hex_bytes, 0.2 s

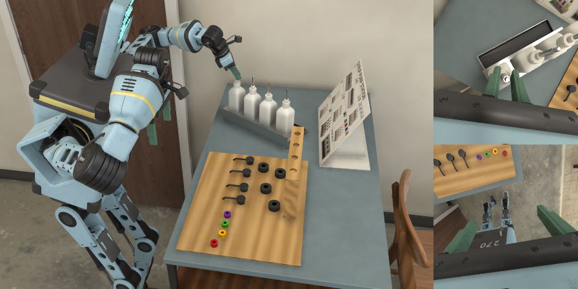R -185 739 1071, 0 100 0, -23 0 -97, 110. L 54 948 1750, 48 87 5, 11 0 -99, 20. Base. Camera 1172, -2 60 80, 100 4 0

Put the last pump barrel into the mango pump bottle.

800800800800800800000800800800800800800C4B800800800
